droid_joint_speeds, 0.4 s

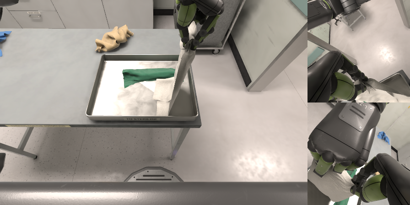R joints 97 34 -66 81 119 -88 -35, 472 -92 1116, -6 4 -100, -1 100 4, 0, tips 16 34 125, 25 48 125, 7 49 126, -10 43 56, -22 42 51. L joints 106 18 -77 99 106 -66 -3, 387 -90 1112, 7 -3 -100, -6 100 -3, 0, tips 14 -34 125, 25 -47 125, 7 -49 126, -10 -43 56, -22 -41 51. Torso joints 373. Base. Head 0 58. Camera 92 -1 1327, 53 0 -85, 0 -100 0

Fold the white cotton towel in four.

[0.26, -0.28, 0.03, -0.32, 0.06, -0.14, 0.11, 1.00, 0.000, 0.000, 0.000, 0.000, 0.000, 0.000, 0.000, 0.000, 0.000, 0.000, 0.000, 0.000, 0.000, 0.000, 0.000, 0.16, 0.10, 0.19, -0.15, 0.24, -0.28, -0.12, 1.00, 0.000, 0.000, 0.000, 0.000, 0.000, 0.000, 0.000, 0.000, 0.000, 0.000, 0.000, 0.000, 0.000, 0.000, 0.000, -0.001, 0.000, 0.000, 0.000, 0.00, 0.00]
